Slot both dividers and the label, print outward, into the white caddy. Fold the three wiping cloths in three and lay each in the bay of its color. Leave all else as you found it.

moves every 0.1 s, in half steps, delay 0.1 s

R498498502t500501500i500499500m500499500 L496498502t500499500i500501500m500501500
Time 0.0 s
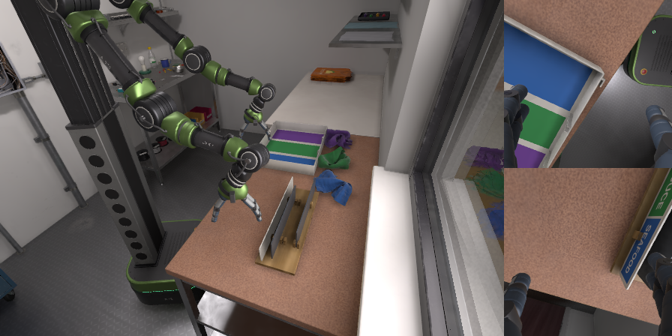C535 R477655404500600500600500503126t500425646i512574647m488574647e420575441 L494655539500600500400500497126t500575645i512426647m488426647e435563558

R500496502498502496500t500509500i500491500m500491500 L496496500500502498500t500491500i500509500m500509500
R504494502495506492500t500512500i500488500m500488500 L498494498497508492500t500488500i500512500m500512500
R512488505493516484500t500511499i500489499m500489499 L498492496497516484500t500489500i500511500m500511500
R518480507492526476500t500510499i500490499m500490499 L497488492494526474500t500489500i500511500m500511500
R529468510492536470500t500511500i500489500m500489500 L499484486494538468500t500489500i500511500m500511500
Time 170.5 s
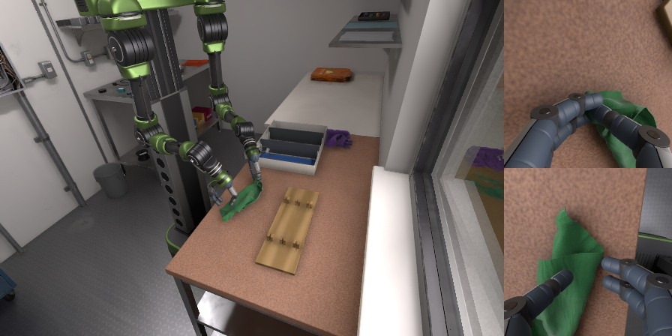C535 R460682453501600499406502534031t500475645i512524647m488524647e377630513 L495685496514594468526466410000t500509642i512507642m488499646e446630607

R498538504
R498526502t500504500i500495500m500496500
Ri500494500m500495500
Rt500505500i500494500m500495500
Rt500505500i500494500m500495500
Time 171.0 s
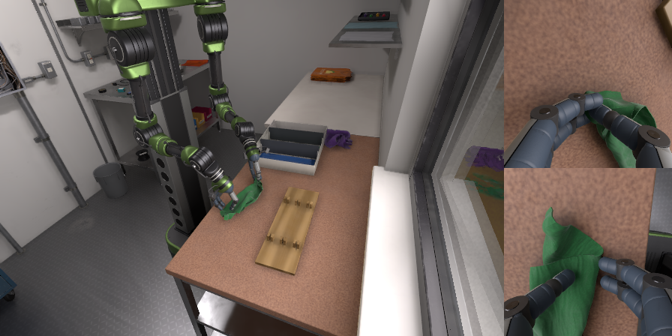C535 R461688453502600499407502536025t500477645i512519647m488520647e376630514 L495685496514594468526466410000t500509642i512507642m488499646e446630607

Ri500494500m500495500
Rt500505500i500494500m500495500
Rt500505500i500494499m500495500
Rt500505500i500494499m500495500
Rt500505500i500494500m500495500
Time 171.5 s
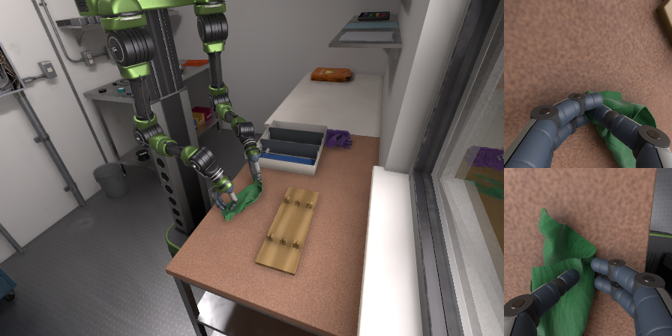C535 R461688453502600499407502536014t500482646i512512647m488514647e376630514 L495685496514594468526466410000t500509642i512507642m488499646e446630607

Rt500505500i500495500m500495500
Rt500501500i500495500m500494500
Ri500494500m500494500
Ri500494500m500494500
Rm500494500
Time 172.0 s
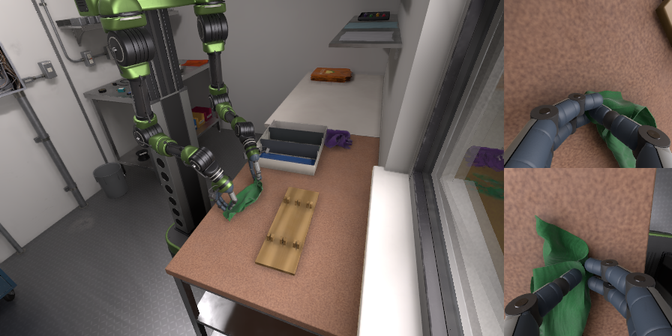C535 R461688453502600499407502536003t500485646i512505647m488506647e376630514 L495685496514594468526466410000t500509642i512507642m488499646e446630607

Rt500508497i500494497m500495497
Rt500521490i500485491m500486492
Rt500531483i500477486m500479487
R498502500t500530482i500476485m500478486
hold
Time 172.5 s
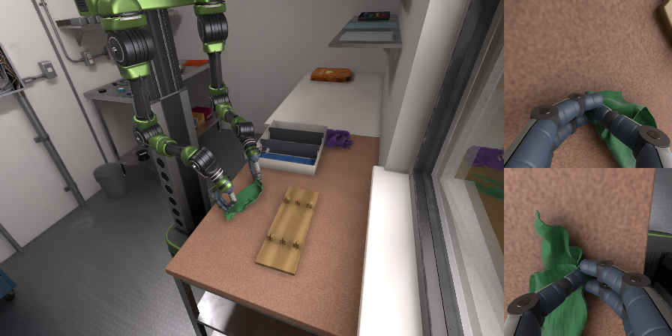C535 R461689453502600499407502536000t500490643i512499645m488501645e376630514 L495685496514594468526466410000t500509642i512507642m488499646e446630607

Rt500527483
hold
Ri500479487
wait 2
R498496500
R498492500
R498484500
R500474500
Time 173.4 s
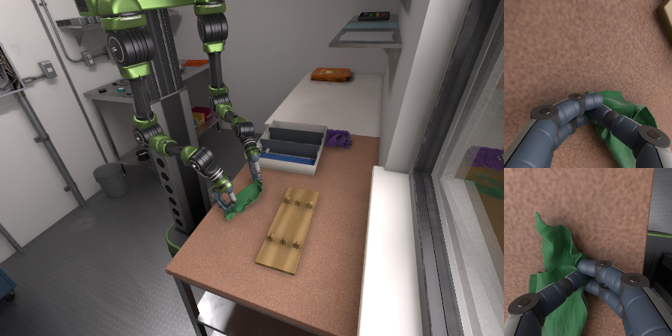C535 R460688453502600499407502536000t500491643i512498645m488501645e376630514 L495685496514594468526466410000t500509642i512507642m488499646e446630607

R500460500
R502450498
R502440494500500502500
R503434492
R503434492
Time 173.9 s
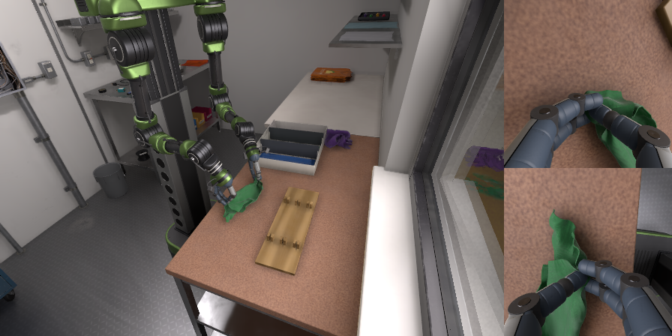C535 R461679452501600499407501536000t500491643i512498645m488501645e376630513 L495685496514594468526466410000t500509642i512507642m488499646e446630607

R504442494
R504456496500500502500
R502470496
R500482498
hold
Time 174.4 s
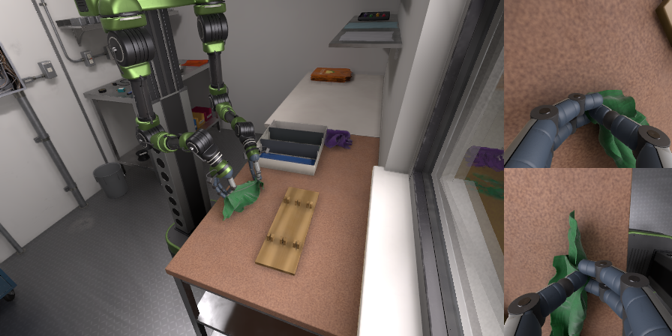C535 R462669451500600499407500536000t500491643i512498645m488501645e379630511 L495685496514594468526466410000t500509642i512507642m488499646e446630607

hold
hold
R504494500 L504492500502502500500
R510486497 L508482499504502502500
R522472493500500498500 L518462495508504501500
R533460488500500496500 L526444492512506501500
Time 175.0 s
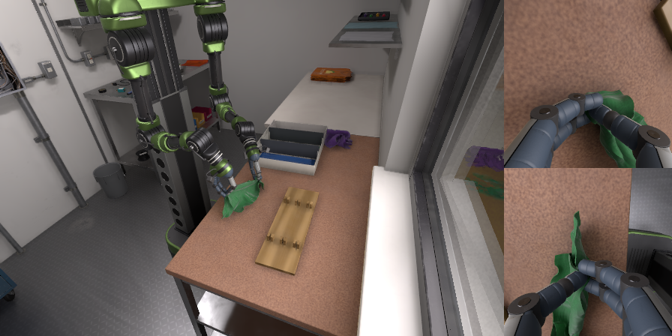C535 R462667451500600499407500536000t500491643i512498645m488501645e380631510 L495684496513594469526467409000t500509642i512507642m488499646e446631606

R543446483498500494500 L535426488516510503500
R551438481495500490500 L541416485518510503500
R557436478493500486500 L547410487518510503500
R561436478491500483500 L547408487516510503500
R562442474489500483500 L549408487512508501500
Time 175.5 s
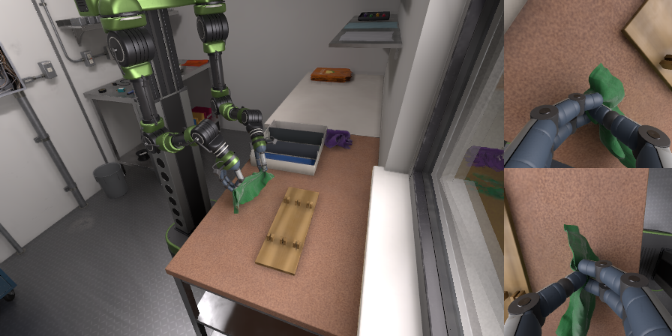C535 R472657447505600497407506536000t500491643i512498645m488501645e388632504 L503670493510597479520477405000t500509642i512507642m488499646e451632596

R564446472489500483500 L549412487508506501500
R564456468491500487500 L547418487506504500500
R560466470493500490500 L543430489506504500500
R543488479 L528458496506504500500
R519514489500500500500 L508486503504502502500
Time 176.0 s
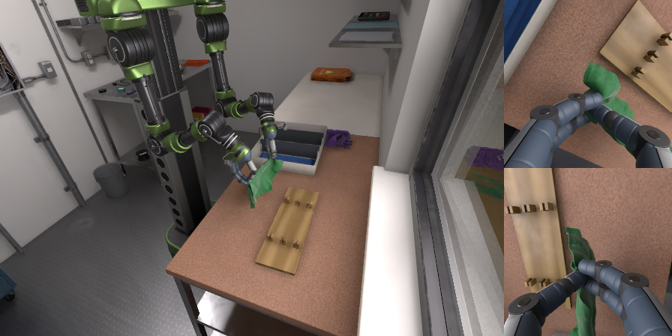C535 R485647441515598491408518535000t500491643i512498645m488501645e398631497 L512653491508599485516484403000t500509642i512507642m488499646e460631582

R490542503504500506500 L483524513504502502500
R467560514507500512500 L461548519502500502500
R453572521509500515500 L447568523
R445576524509500515500 L440574528500500502500
R444576526509500515500 L438576528
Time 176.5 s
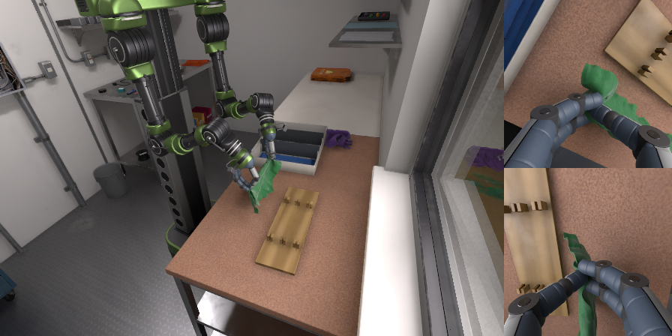C535 R485654440511599493407513535000t500491643i512498645m488501645e397631498 L510656492507599488515487402000t500509642i512507642m488499646e458631584

R442574526509502513500 L436574530498502502500
R438572528507502512500 L432570530498504502500
R434570528506500508500 L428568533
R430568531504500506500 L424564533500506500500
R430564531 L426560533500508500500
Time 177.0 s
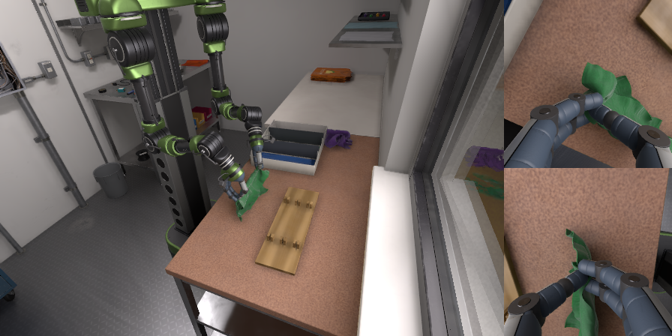C535 R472671446501600499407502536000t500491643i512498645m488501645e387632504 L496672498505599487514487402000t500509642i512507642m488499646e450632598

R434558528502500504500 L432554530
R444552526502500504500 L440548528498506502500
R457540519502500504500 L453536521498504502500
R471526512502500504500 L469524516500504502500
R484512507 L483512509
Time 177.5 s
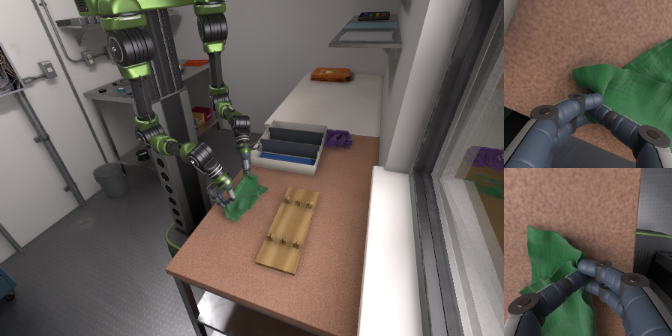C535 R459683452499600502407498536000t500491643i512498645m488501645e378630513 L482683505504599487509486401000t500509642i512507642m488499646e446630609

hold
hold
hold
Rt500526484i500480487m500479487 L500498500498500500500t500477487i500514491
Rt500518490i500489492m500488492 Lt500485492i500505496m500513492
Rt500501498i500508499m500506498 Lt500500499i500487502m500495498
